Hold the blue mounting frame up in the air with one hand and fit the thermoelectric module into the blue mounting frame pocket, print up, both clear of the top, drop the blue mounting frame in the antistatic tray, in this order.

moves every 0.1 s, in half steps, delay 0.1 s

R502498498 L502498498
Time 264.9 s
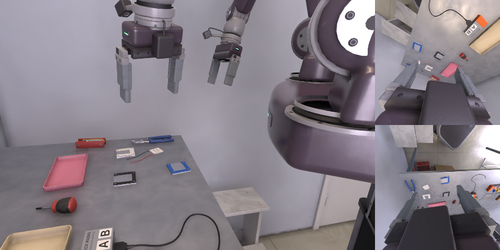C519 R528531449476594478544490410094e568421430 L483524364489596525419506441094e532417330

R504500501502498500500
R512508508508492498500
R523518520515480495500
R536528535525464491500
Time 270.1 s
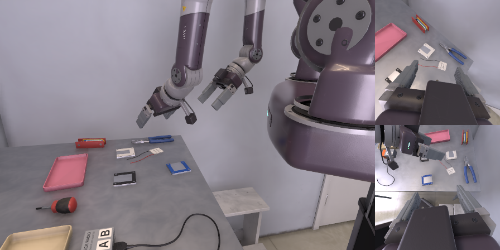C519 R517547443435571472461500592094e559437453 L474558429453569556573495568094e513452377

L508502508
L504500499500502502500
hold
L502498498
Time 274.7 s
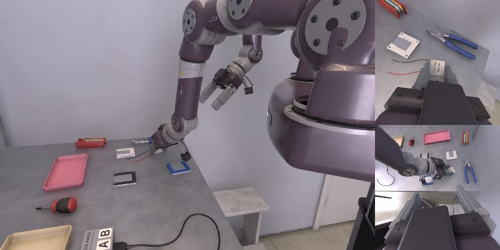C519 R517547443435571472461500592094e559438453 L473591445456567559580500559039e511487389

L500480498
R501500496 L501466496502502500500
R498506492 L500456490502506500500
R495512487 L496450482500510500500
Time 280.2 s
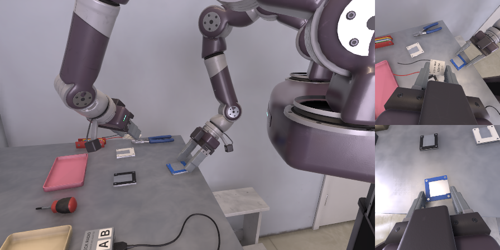C519 R498592416435572474463500593063e522483438 L461561405527567569593501463039e482465349

R498466498500498500500 L502496498500502500500
R494454499500494500500 L502496498500504500500
R484450500500488500500 L499494496500506500500
R469450499500482500500 L496492493500508500500
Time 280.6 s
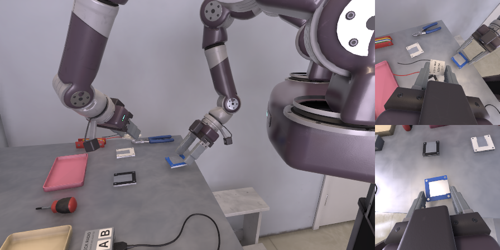C519 R497584416437572472460500592063e523476437 L461561405529567569592500461039e481465349

R456456497500476500500 L492492492500510500500
R448464497500470500500 L492492490500514500500
R444470498500466502500 L492492490500514500500
R444472498498466502500 L494492493500512500500
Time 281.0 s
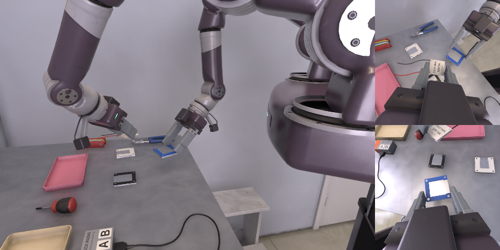C519 R487576416443572460443500582063e524466437 L459559403535567566588500453039e480467348

R445472500500466500500 L500496498500510500500
R445472500500466500500 L505502505500506500500
R449474499500470502500 L508506510500504500500
R457476499500474502500 L509506512
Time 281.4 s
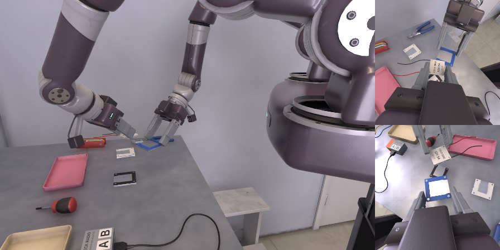C519 R474570415455572447424500565063e521463437 L459559403539567563585500448039e480469349

R465480499500478500500 L509506512
R477486499500486500500 L508504508
R490492500500492502500 L505502503
L504500499
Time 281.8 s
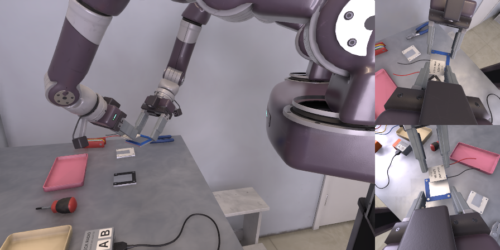C519 R467567415463572441415500553063e519464437 L460561406539567563585500447039e480470350

R502498498
R502498498
hold
L502498500
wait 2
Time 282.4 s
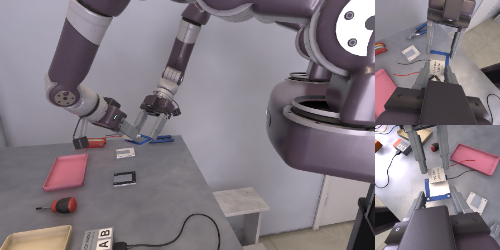C519 R467567415463572441415500553063e519464437 L460561406539567563585500447039e480470351

L510504510
L519508520
L519508520498500502500
L514506515
L508502507
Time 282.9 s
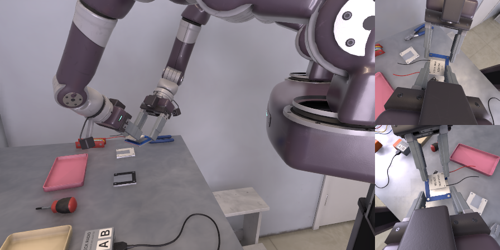C519 R467567415463572441415500553063e519464437 L463563409539567563585500447039e481471353

L504500501
hold
hold
hold
L505502503501500504500
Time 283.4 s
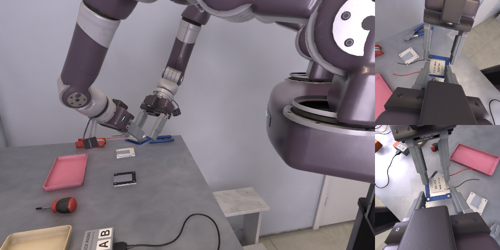C519 R467567415463572441415500553063e519464437 L463563410539568563585500447039e481471354

L508506507499500506500
L508506507
L507504503500500502500
L506502501
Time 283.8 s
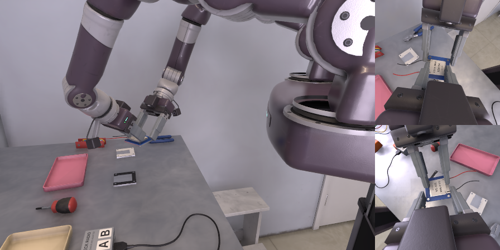C519 R467567415463572441415500553063e519464437 L464565411537569563585503447039e482471355

L508502500
L513500501
L513500501
L511500502502500498500
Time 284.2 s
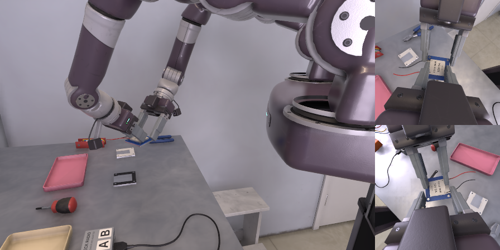C519 R467567415464572441415500552063e519464437 L465565411536569563585503447039e482470355

L509500502503500493500
L504502501505500493500
L502502500505500493500
L500500500
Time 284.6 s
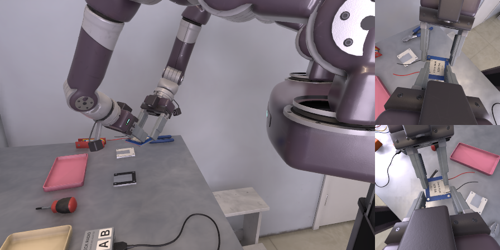C519 R467567416464572441415500552063e519464437 L465565411538567564585502447039e482471355

L500498500
hold
hold
hold
L502496500500500500510
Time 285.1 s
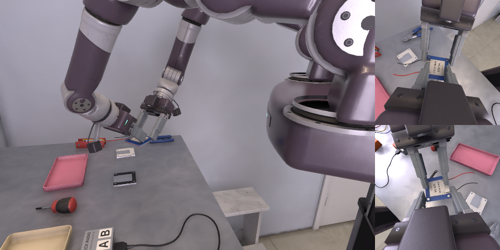C519 R467567415463572441415500553063e519464437 L465565411539566564585501447039e481473355

L502494500500500500506
L502492502
L502486500
L499476494
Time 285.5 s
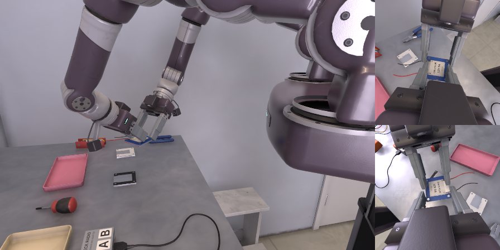C519 R467567415463572441415500553063e519464437 L465564411539566564585501447045e481472355

R502498498 L495464485500500500507
R491498496500504500500 L487454470
R477500491500510500500 L482450457500500500516
R458502485500518500500 L489452439
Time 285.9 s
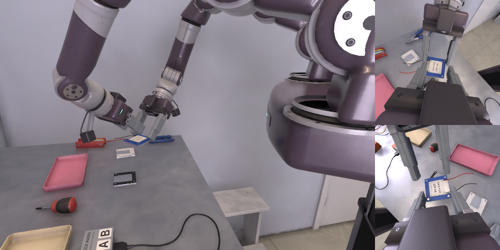C519 R465567415462572442416500555063e518464437 L463556407539566564585501448066e482467352

R440504478500526500500 L500458426500500500518
R425506474500532502500 L513462419
R412508470500536502500 L522466422500502500508
R408508471500538502500 L521474438
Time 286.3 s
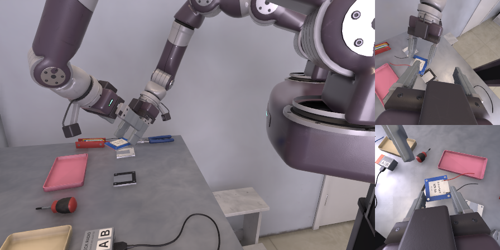C519 R450569410452572450429501570063e515468431 L463547392538566565586501448094e483457342

R408508471500538502500 L515482458
R410512473500538502500 L510492479
R410516475500538502500
R423520478500532502500
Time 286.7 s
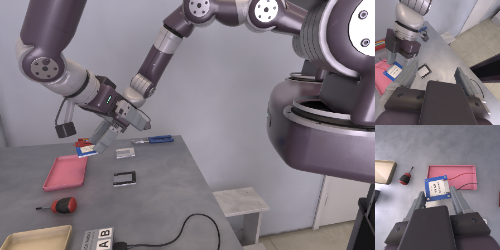C519 R430572404440572465450501587063e509475420 L465545384539566565585501448094e485452336

R436522481501526504500 L502498502
R454518488501518504500
R474514491500512502500
R489506496
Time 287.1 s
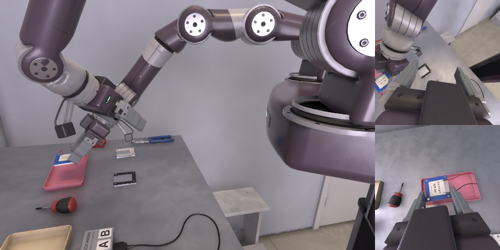C519 R418578400435572476465500594063e506487413 L465545384539566564585501447094e485452336

hold
hold
hold
hold
hold
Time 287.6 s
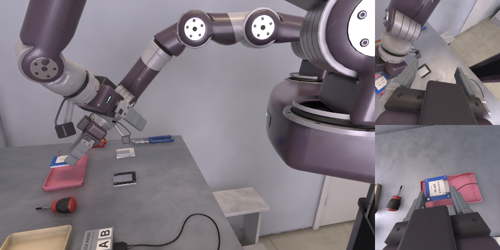C519 R416578400435572477467500594063e506490412 L465545384539566564585501447094e485452336

hold
R507498503
hold
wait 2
R504508499
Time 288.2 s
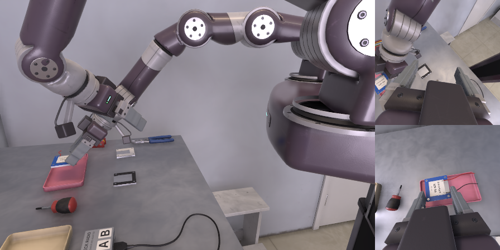C519 R417578400435572477467500594063e506489412 L465545384539566564585501447094e485452336

R503522497
R503536497500502500500
R503540497
R504536499
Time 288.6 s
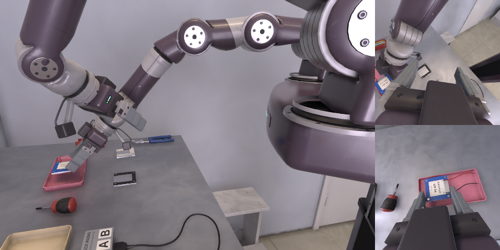C519 R417585400435572477467500595063e506494411 L465545384539566564585501447094e485452336

R504526499
R504518501
R504512501
R504504501
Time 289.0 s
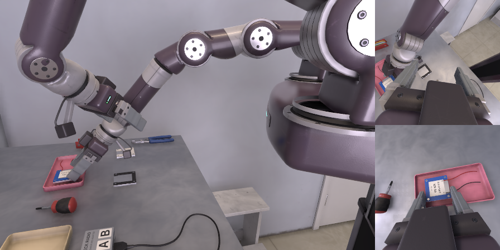C519 R416591399435572477468500595063e506501411 L465545384539566564585501447094e485452336

R504502501
hold
R506500501
hold
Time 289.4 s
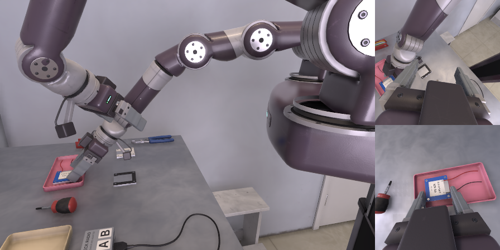C519 R416591399434572477467500595063e506503411 L465545384539566564585501447094e485452336

hold
R506500501500500500510
R506498501500500500505
hold
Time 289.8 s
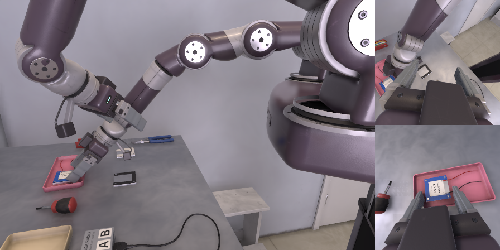C519 R416591399434571477467501595073e506503411 L465545384539566564585501447094e484452336

R506492499
R506484501500500500504
R511464502
R517448504500500500514
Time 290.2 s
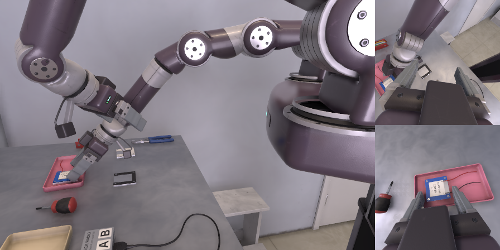C519 R417589399434572477467500595072e506501411 L465545384539566564585501447094e485452336

R528434508
R539430512500500500508
R539444512
R532462507
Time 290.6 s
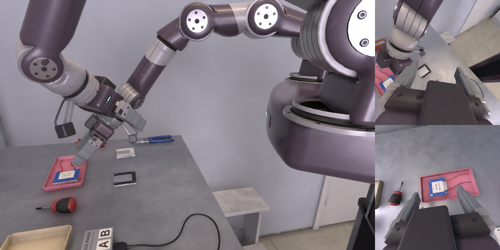C519 R422576401434571477468500595094e507485412 L465545384539566564585501447094e484452336

R519482504
hold
hold
hold
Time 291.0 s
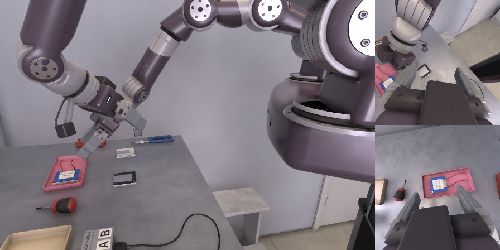C519 R425573402434572477468500595094e509479413 L465545384539566564585501447094e484452336

hold
hold
hold
hold
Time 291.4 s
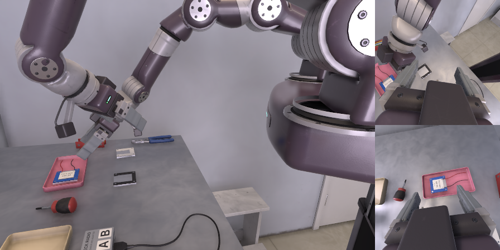C519 R425573402434572477467500595094e509479413 L465545384539566564585501447094e485452336

hold
hold
hold
hold
